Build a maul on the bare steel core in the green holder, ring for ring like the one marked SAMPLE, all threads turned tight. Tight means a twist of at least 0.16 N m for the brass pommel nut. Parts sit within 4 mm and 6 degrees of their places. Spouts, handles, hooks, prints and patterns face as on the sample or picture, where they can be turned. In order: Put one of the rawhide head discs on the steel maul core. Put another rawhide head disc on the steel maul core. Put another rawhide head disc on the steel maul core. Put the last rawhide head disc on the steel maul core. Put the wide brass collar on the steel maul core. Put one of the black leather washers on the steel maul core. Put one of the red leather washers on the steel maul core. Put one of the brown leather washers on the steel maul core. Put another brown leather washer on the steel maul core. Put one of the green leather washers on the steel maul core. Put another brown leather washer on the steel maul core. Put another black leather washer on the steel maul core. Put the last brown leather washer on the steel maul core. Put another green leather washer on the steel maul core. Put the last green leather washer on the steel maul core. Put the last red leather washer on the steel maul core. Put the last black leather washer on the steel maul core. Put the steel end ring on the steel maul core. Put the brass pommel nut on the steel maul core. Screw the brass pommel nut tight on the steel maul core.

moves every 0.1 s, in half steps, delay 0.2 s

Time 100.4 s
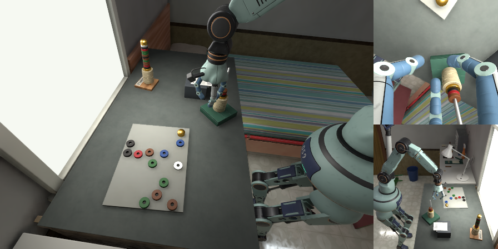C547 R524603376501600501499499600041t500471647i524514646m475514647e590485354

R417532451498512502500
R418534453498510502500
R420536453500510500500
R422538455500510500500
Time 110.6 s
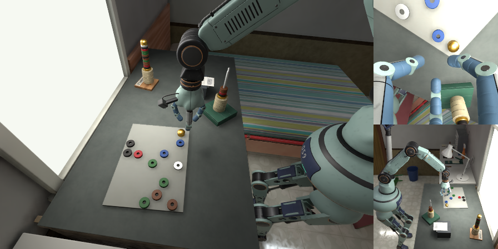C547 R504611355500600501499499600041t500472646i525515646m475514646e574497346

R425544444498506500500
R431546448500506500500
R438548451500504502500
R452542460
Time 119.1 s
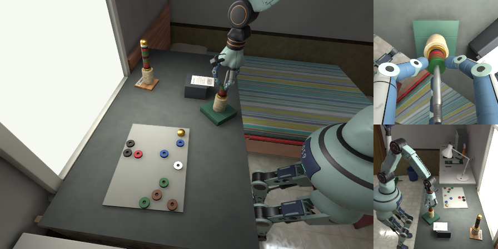C547 R544601402500600501489499599033t500477646i521512646m478513646e597483362

R470490406500502500500
R456504403498504500500
R448514406498506500500
R444518410498506500500
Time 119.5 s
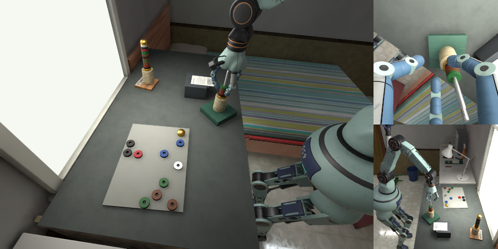C547 R539597385500600501490499599041t500471646i524514646m475514647e600479355

R442522413498504500500
R438524413500504500500
R438526413500504500500
R438528415498504500500
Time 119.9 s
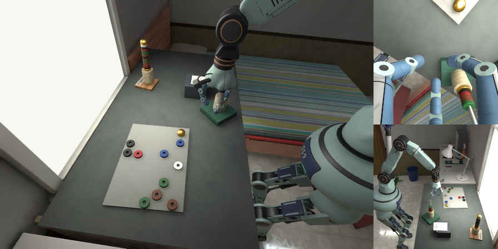C547 R528601365500600501494499600041t500471646i524514646m475514647e594482349

R437530417498506502500
R437532419498506502500
R437534419
R437534421500504500500
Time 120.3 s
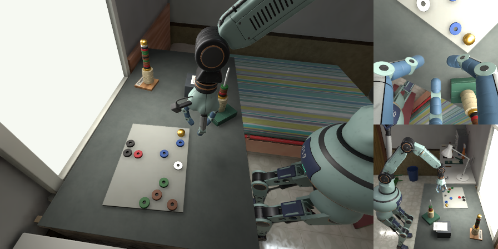C547 R514607346500600501498499600041t500471646i524514646m475514647e583489343

R437536419500504500500
R437538421498504502500
R439540423498504502500
R439542423498506502500
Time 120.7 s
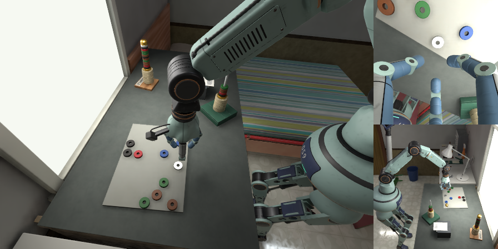C547 R501615328501600501501499600041t500471646i524514646m475514647e571499336

R442546427
R446548432500504502500
R459542447
R473532462498502502500
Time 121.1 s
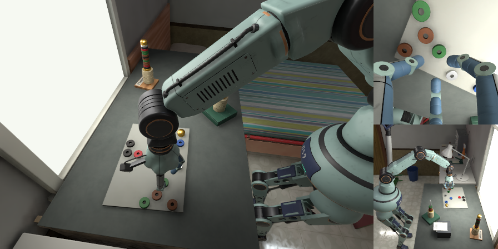C547 R488624311501600501504499600041t500471646i524514646m475514647e561514327

R486516481498502502500
hold
hold
hold
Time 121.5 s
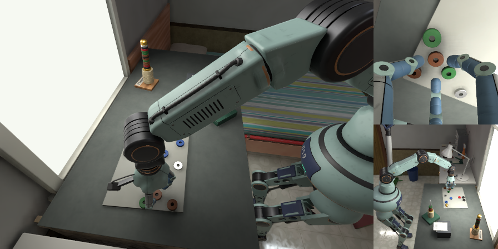C547 R483630304500600500506500600041t500471646i524514646m475514647e557525322

R502522502
R504542502
R504542502
R500530502
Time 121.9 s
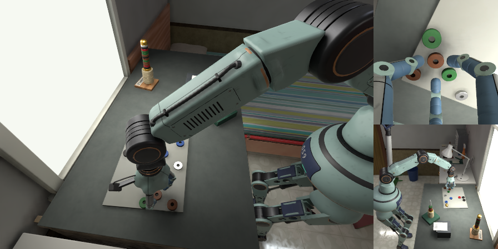C547 R483633304500600500506500600041t500471646i524514646m475514647e556525322

R500516500
R500504500
hold
hold
Rt500504500i496498500m504498500
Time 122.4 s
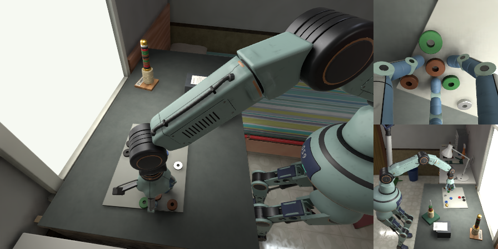C547 R483638304500600500506500600041t500471646i524514646m475514646e555529321

hold
Rt500504500
Rt500504500i496498500m504498500
Rt500504500
Rt500504500i496498500m503498500
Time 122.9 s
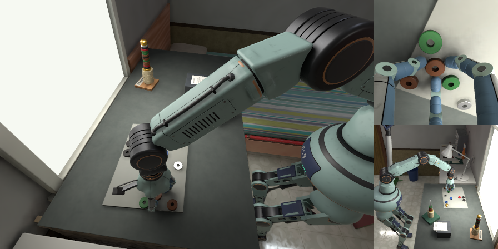C547 R483638304500600500506500600034t500475646i521512646m478513646e555529322

Rt500504500i496498500m503498500
Rt500501500i500499500m501500500
Rt500505498i494496497m506496497
Rt500509496i488493494m512493494
Rt500513494i484490491m516491492
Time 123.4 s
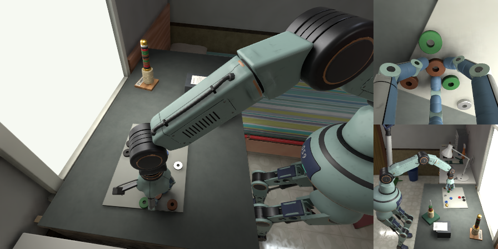C547 R483638304500600500506500600028t500479647i519511647m480512647e555529322

Ri485491492
Rm514492493
hold
hold
R502482504
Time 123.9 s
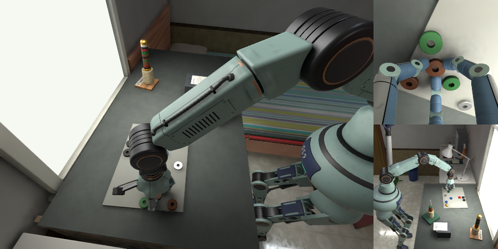C547 R483638304500600500506500600025t500480646i517510646m482511645e555529322

R507462509
R516440523500498500500
R526430540
R535428555500496500500
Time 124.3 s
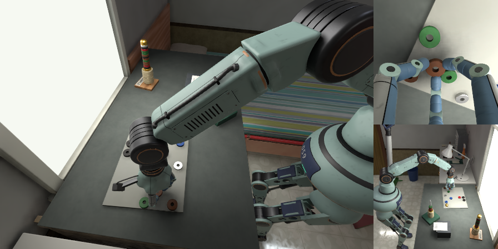C547 R485633306500600500506500600025t500480646i517511646m482511645e556526322

R542432565502496498500
R546436568502496498500
R546442572500496498500
R547444576500496498500
